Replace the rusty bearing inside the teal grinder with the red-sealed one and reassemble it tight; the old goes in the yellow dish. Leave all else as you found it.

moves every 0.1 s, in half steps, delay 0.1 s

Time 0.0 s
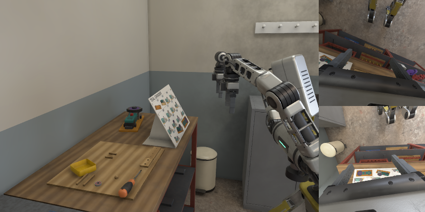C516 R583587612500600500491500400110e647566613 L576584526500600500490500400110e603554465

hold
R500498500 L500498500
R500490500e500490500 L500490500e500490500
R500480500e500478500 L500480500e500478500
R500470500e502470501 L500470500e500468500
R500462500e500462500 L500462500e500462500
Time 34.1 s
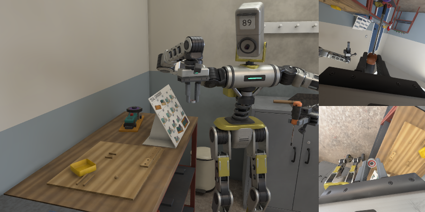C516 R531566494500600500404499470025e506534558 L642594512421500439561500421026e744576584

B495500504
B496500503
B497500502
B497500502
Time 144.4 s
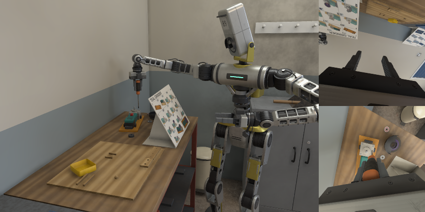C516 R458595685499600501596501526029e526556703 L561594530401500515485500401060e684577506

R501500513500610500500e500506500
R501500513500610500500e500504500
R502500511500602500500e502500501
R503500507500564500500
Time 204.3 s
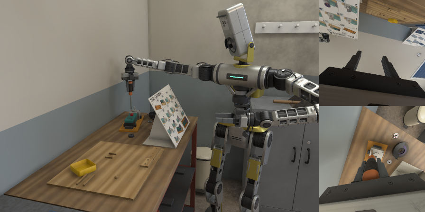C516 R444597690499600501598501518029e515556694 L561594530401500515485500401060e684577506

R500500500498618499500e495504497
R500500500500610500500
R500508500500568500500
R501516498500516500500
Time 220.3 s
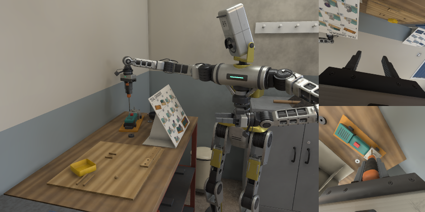C516 R443598675500600499440500580029e513555691 L561594530401500515485500401060e684577506

R498500499500618500500
R500500500500618500500
R500500500500616500500
R500498500500616500500
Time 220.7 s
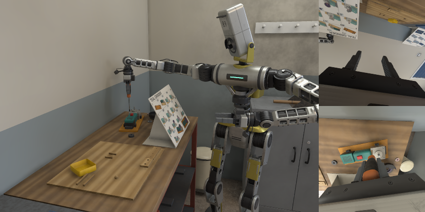C516 R443598675499600500523501597029e513555691 L561594530401500515485500401060e684577506

R500500500500618500500
R500500500500618500500e497504501
R500498500500618500500
R500498500501618498500
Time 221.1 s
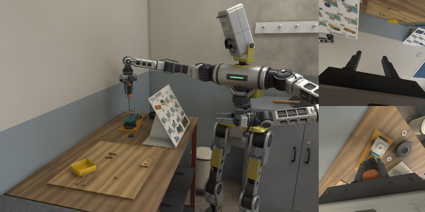C516 R443598675499600500590501544029e513556691 L561594530401500515485500401060e684577506

R502500501501618498500
R500500500500616500500
R500502500500608500500
R500510500500570500500
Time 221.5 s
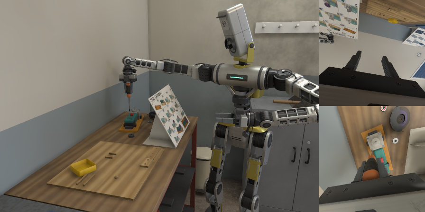C516 R443598675500600501596500471029e512555691 L561594530401500515485500401060e684577506

R500516500500518500500
R502512501500456500500
R500506500500408500500e501504503
R498506499500386500500
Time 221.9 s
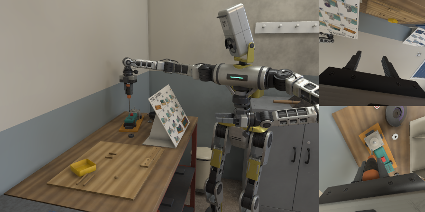C516 R443599675500600501599500484029e513555691 L562594530401500515485500401060e684577506

R498506499500380500500
R498506499500380500500
R498506499500380500500
R498506499500380500500
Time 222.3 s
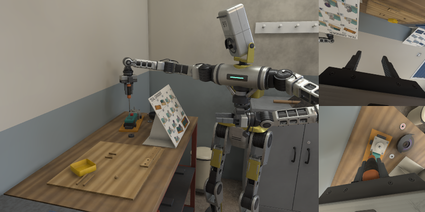C516 R443599675499600501583500557029e513555691 L562594530401500515485500401060e684577506

R498506499500380500500
R497506501500382500500e501506503
R497504501498382499500
R498504499498380499500
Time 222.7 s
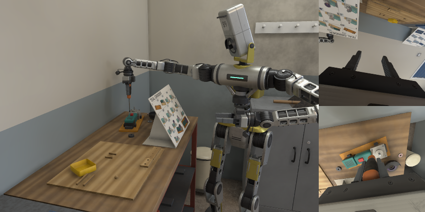C516 R443599675499600500510500600029e513556691 L562594530401500515485500401060e684577506

R498504499499380502500
R500504500499380502500
R498504499498380499500
R498504499500380500500
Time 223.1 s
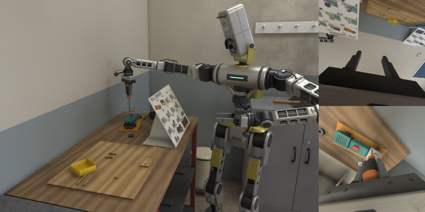C516 R443599676500600499422500563029e513555691 L562594530401500515485500401060e684577506

R499504497500380500500
R498504499498380499500
R498504499498382499500
R500504500498382499500e501504503
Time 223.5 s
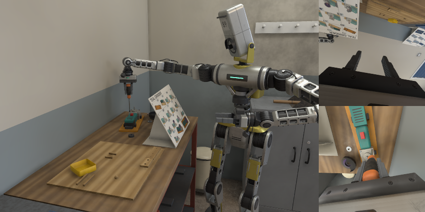C516 R443599675501600500402500481029e512555691 L561594530401500515485500401060e684577506

R501504498500380500500
R499504497500380500500
R500504500498388499500
R500504500498430499500
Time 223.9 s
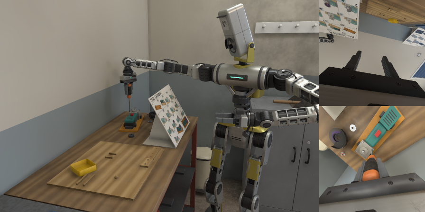C516 R443599675500600500442500418029e512555691 L562594530401500515485500401060e684577506

R498504499498474499500
hold
R499504497500498500500
R501504498500498500500
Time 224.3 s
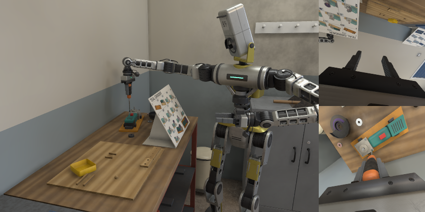C516 R443599676501600500460500408029e512555691 L561594530401500515485500401060e684577506

hold
hold
R498496499
R498488499498508499500
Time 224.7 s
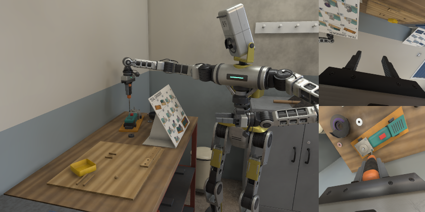C516 R443599675500600500461500408029e513555691 L561594530401500515485500401060e684577506

R500488500498548499500
R502494501500592500500
R500498500500612500500
R500500500500616500500e499504502
